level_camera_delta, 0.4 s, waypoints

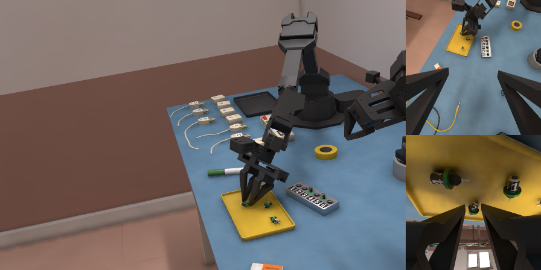R 28 591 936, -51 80 -32, 54 1 -84, 22. L 234 335 702, -31 78 55, 88 3 47, 66. Camera 614, -6 40 92, 99 14 0

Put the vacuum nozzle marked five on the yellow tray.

R540459497470525473499 L500500500
